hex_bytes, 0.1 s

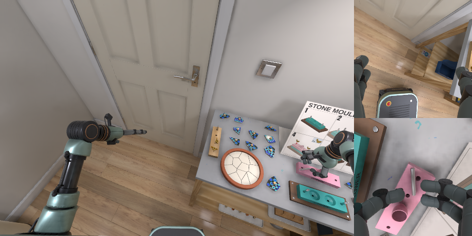R 628 744 290, 0 100 0, -11 0 99, 20, tips 0 -20 129, 12 18 130, -12 18 131. L -217 621 387, 35 83 44, 92 -39 1, 126, tips 0 75 145, 12 -74 147, -12 -74 147. Base. Camera 802, 0 78 62, 100 0 0

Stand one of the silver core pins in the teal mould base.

81B80082C800800800D75800800800800800800800800800800800800800800800000800800800800800800800800800800800800
